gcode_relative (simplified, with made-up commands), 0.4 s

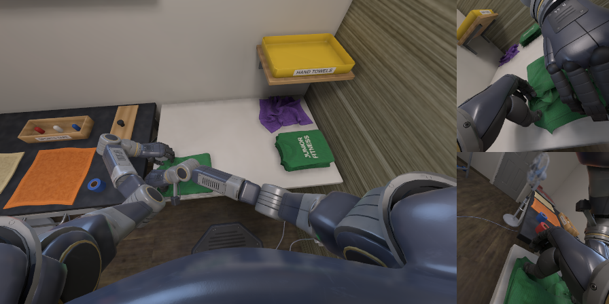R 341 279 843, 0 29 -96, 9 95 29, 32, tips 15 23 124, 21 70 125, 4 70 125, -12 71 122, -27 72 109. L 475 248 839, 0 -20 -98, -17 97 -19, 32, tips 15 -24 124, 21 -70 125, 4 -70 125, -12 -70 122, -28 -72 109. Base. Head -6 60. Camera 100 -6 1536, 49 -5 -87, -11 -99 0

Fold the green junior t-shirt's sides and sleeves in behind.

T1 G91 G1 X0.4 Y13.4 Z3.4 A3.2 B0.2 C0.1 S32.0
T2 G91 G1 X1.9 Y30.1 Z0.0 A6.8 B-0.2 C0.0 S31.6
